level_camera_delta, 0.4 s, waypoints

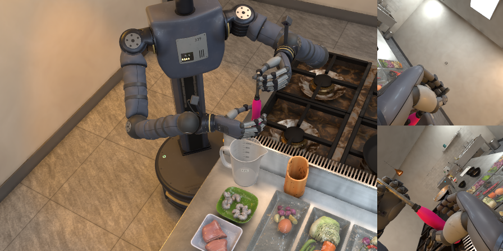R 134 922 875, 87 -1 50, 50 -4 -86, 46, tips 14 16 124, 21 77 126, 4 77 125, -12 77 122, -28 80 109. L 138 785 881, -87 2 -49, -49 12 87, 4, tips 16 -35 124, 21 -55 125, 4 -54 125, -13 -52 122, -28 -51 109. Camera 1271, -7 74 67, 100 9 0

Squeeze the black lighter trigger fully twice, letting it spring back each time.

R499497502501513501501t500500500i500500500m500500500r500500500l500500500 L499501500500486500496t500490497i500506498m500503499r500502500l500500500
